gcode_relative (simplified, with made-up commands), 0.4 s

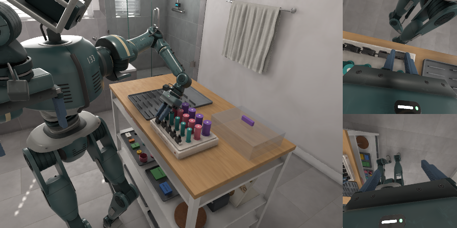R 349 -228 380, 0 0 -100, 0 -100 0, 110. L 189 340 83, -18 -62 -77, -94 34 -5, 26. Base. Camera 776 -333 662, -52 67 -53, 77 63 5

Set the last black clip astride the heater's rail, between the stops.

T2 G91 G1 X-0.3 Y0.8 Z10.8 A0.0 B0.0 C0.0 S26.1
